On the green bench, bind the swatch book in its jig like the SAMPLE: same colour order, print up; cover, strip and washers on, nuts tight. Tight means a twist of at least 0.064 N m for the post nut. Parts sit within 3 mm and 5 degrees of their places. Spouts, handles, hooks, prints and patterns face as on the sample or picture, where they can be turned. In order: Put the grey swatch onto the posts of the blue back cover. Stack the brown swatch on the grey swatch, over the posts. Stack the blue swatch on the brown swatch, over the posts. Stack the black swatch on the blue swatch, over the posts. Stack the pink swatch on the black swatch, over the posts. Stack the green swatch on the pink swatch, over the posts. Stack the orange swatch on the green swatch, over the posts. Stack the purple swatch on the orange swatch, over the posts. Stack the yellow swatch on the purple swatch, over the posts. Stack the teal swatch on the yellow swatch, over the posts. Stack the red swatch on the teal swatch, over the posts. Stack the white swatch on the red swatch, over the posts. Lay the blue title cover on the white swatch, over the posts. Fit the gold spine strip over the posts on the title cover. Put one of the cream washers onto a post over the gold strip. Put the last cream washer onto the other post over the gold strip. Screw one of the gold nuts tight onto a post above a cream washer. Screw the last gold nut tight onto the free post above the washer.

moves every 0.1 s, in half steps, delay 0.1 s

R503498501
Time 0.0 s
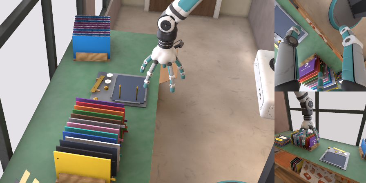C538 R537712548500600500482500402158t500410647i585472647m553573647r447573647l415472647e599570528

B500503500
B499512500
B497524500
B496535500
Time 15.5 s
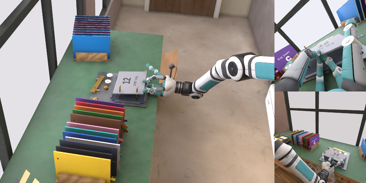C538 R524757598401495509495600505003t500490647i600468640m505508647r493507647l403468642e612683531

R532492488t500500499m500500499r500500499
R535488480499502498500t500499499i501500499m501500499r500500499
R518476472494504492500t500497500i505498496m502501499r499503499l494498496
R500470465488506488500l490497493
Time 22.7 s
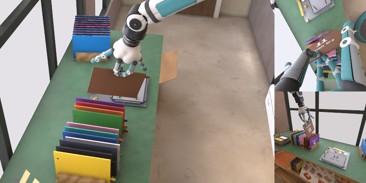C538 R496689524475594522513526404001t500492645i596469643m506507646r494507646l400467640e591574478

R524528573522474521500
R524534573522476521500
R524536573524476520500
R524538573523476518500
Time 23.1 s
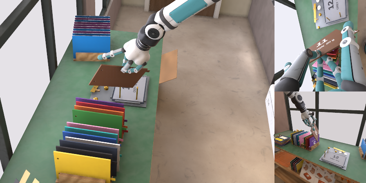C538 R500695538458586530524542412001t500492645i596469643m506507646r494507646l400467640e594574482

R524538573522476519500
R524538573522476521500
R524538573522476521500
R526540572522478521500
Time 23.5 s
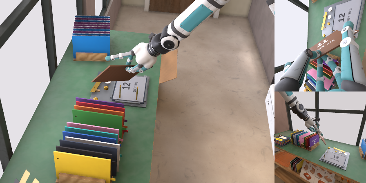C538 R504704553441573534532560426001t500492646i596469643m506507646r494507646l400467640e593578492

R526540567525478522500
R524540564525478522500
R525540561523478522500
R527540560523478522500
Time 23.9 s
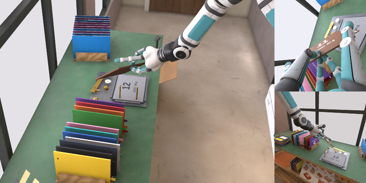C538 R508713568425557534533576444001t500492646i596469643m506507646r494507646l400467640e593589506

R526540558525480522500
R525540557525480522500
R526540554525480522500
R528540549523482522500
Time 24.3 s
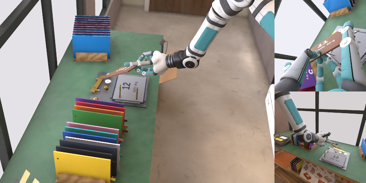C538 R513721581413539530527589464001t500492646i596469643m506507646r494507646l400467640e595605521

R528540547523482522500
R527540545525482522500
R527540541525482522500
R524538535525482522500
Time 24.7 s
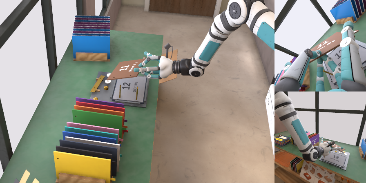C538 R519730591404519522516597484001t500492646i596469643m506507646r494507646l400467640e601626533

R522534530522484521500
R519528522518488516500
R515522513515492513500
R510516507511494510500
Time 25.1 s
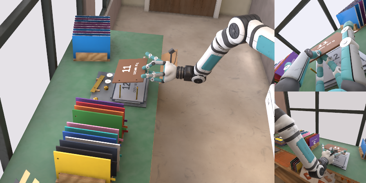C538 R523737597401504512504600501001t500492646i596469643m506507646r494507646l400467640e607648538

R507510501508496507500
R504502500i504498497m488484486r514484486
hold
hold
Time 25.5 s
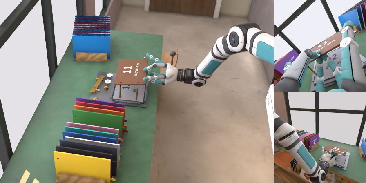C538 R524740598400499510500600505001t500492646i596469643m506507646r494507646l400467640e609656538

hold
hold
R500496496
hold
hold
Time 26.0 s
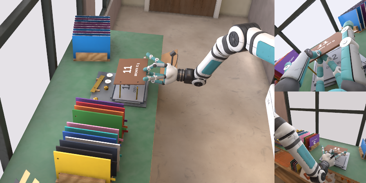C538 R524740598401499510500600505001t500492646i596469643m506507646r494507646l400467640e608656538

R501496497
hold
R501498497
R500506500498498505500
R498516501498498510500
R500520500
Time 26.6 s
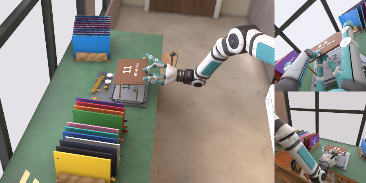C538 R523741598400497509498600504001t500492646i596469643m506507646r494507646l400467640e608658538

R501518497499500503500
R503514497
R503512497
R502508499
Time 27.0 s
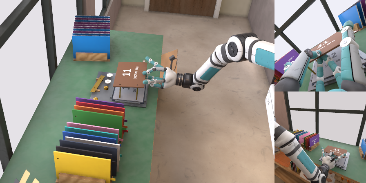C538 R523745598401495509496600503001t500492646i596469643m506507646r494507646l400467640e609665536

R502510499
R502510499
R501514497
R501522497
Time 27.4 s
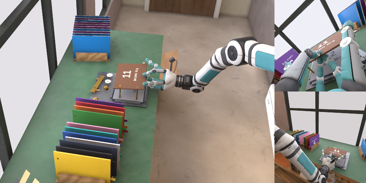C538 R523748598401496509496600503001t500492646i596469643m506507646r494507646l400467640e609669536

R501528497503500501500t500522484m488485488
R503530497
R501524497
R501516497
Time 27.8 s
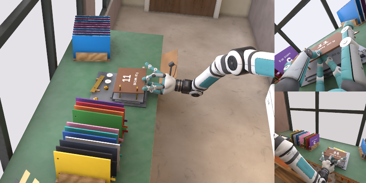C538 R523754598401495509496600504002t500492646i596469643m506507646r494507646l400467640e611678533

R501508497
hold
R502498499
hold
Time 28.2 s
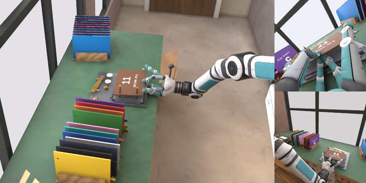C538 R523757598401495509496600504002t500492646i596469643m506507646r494507646l400467640e611683531

hold
R503496497502500499500t500517489i503499498m491488491r511488490
R507496497t500506497i501500499m497496498r504496497
R514496498t500499500i501500500m500501500r500501500
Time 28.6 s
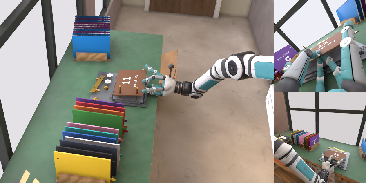C538 R523757598400496509496600505002t500491646i596469643m506507646r494507646l400467640e611682531

R524496494
R535490484t500500499m500500499r500500499
R538480472499502498500t500499499m500499499r500500499
R519472463492504493500t500497500i505498497m501501499r499501499l497499497
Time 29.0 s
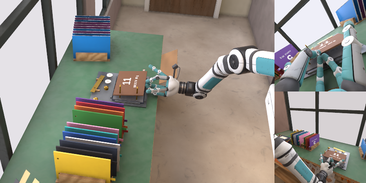C538 R529756596401496510496600505006t500490646i596469643m507509647r493509646l400467640e613677534

R500468461485508485500t500497501i510497493m501502500r499502501l494498495
R490468458481508482500t500497501i509497493r499502501l495498496
R488464453478510481500i507498494l489496491
R484460444472514477500i504498496m500501500r500501500
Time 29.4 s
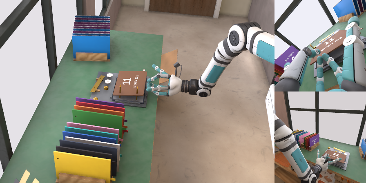C538 R529750588402508516507600493010t500487646i604466637m508510647r492510647l398466638e609655538

R479454435469516475500i505498496l493498494
R478452427468516473500r500501500l496499496
R474450417465520470500
R471446410463522466500i504499496
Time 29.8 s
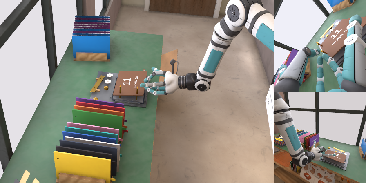C538 R524741574408531523523592468012t500486647i607465635m508511647r492511647l389464631e600628533

R468442398461524463500i504499496
R464442391459528463500l499500499
R460446386459530463500i502499498
R456450386462530464500
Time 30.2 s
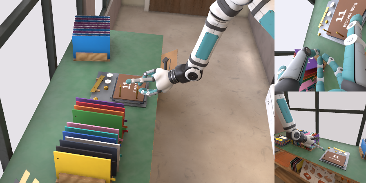C538 R517730552426561526535570438012t500486647i607465634m508511647r492511647l388463629e590599513

R447456388466530467500
R442464390468530468500
R439472398472530471500
R437480403475528474500i503499497
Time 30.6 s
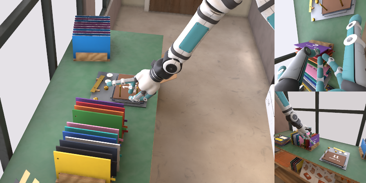C538 R506722528449583523532543415012t500486647i607465635m508511647r492511647l387463629e586584490

R432488401475528474500
R428492399475530474500
R424496398476532476500
R421498402478532475500
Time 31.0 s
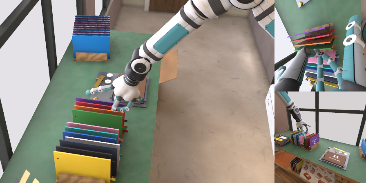C538 R491720506470594515517521404012t500486647i606465635m508511647r492511647l387463629e578586478

R427504410480528476500
R434508422482526480500i505499496
R446512439485524481500
R457514453486522484500
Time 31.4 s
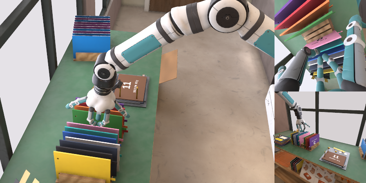C538 R475721487490599506498506400012t500486647i607465634m508511647r492511647l387463629e567599470

R471514469491518489500i504499496
R483512481494512492500i503499497
R494506492496506495500i503499497
hold
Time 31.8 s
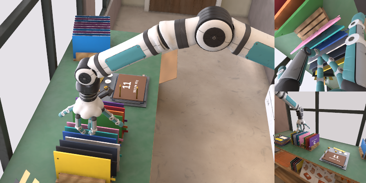C538 R470725480499600501486501401012t500486647i610465632m508511647r492511647l387463629e560613468

hold
Ri503499497
R501498502
R501504502
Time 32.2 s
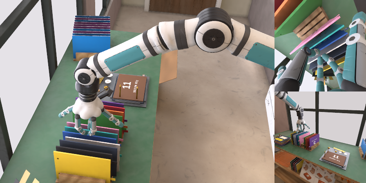C538 R470725480499600500486500401012t500486647i611464631m508511647r492511647l387463629e559614468

R502516504
R502526505
R504526505
R503522503
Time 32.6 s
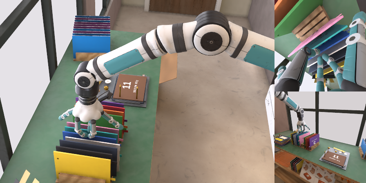C538 R469729480500600500486500401012t500486647i611464631m508511647r492511647l387463629e559616468

R503518501
R503512501
hold
hold
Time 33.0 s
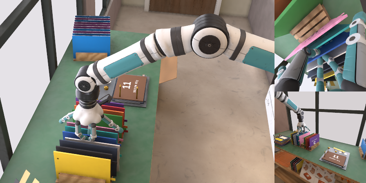C538 R469732480499600500486500401011t500487646i611464631m508511646r492511646l387463629e558619469

Rt500502500i502499498m499498500r501498500
Rt500504500m497497500r503497500
Rt500504500m497497500r503497500
Rt500504500m497496500r503496500
Rt500499500m499500500r503497500
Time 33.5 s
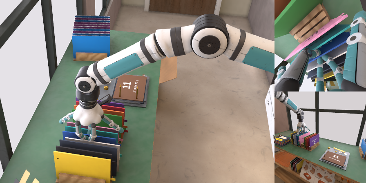C538 R469733480499600500486500401006t500490647i612464630m507509647r493509647l387463629e558619469

Rt500507496i499500500m495494496r505494496l501500502
Rt500516489i497501503m490488490r510488490l504501504
Rt500524483i494502505m486482484r514483484l506502505
R503494501t500522484i494502505m487483485l508503507
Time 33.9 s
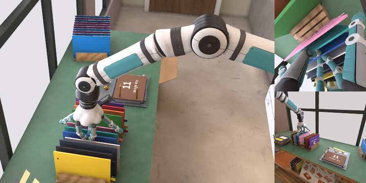C538 R470733480499600500486500401002t500491646i609464633m506507646r494507647l390464631e558619469

R503484501t500522484i494502505l507502505
R503470501i494502505l504501503
R503452501i494502504
R505434502i497501502
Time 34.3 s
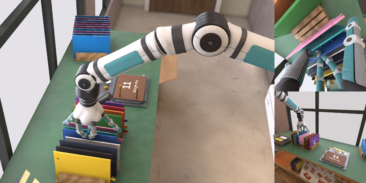C538 R470729480499600500486500401001t500492645i602467638m506507646r494507646l401468640e558617468

R513420501i498501501m487483486l499500499
R523408498i497501502
R534402498
R544402496499500498500i496501502
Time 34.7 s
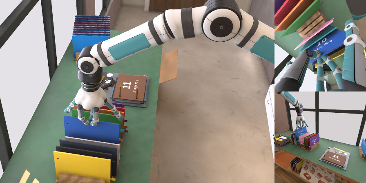C538 R473711480499600500486500401001t500492645i598468641m506507646r494507646l404469642e563605468

R555404495
R558412502503496501500
R552426523509486509500i497501501m486483485r512484486
R542442545515478515500i496501502
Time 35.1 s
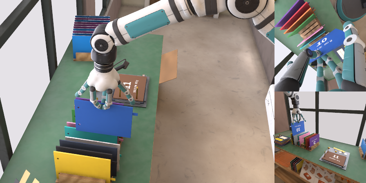C538 R484692480498600502488501401001t500492645i594469643m506507646r494507646l404469643e575587466

R537462562519474518500
R532480571519474518500i497501502l496499497
R528492577519476518500
R527500580521476517500
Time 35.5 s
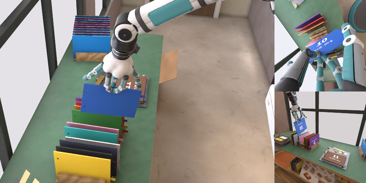C538 R491685494483598513506515401001t500492645i590470645m506507646r494507646l405469643e588575468

R527506584521476517500
R525512585520476520500
R524518588520476520500
R524524588522476519500
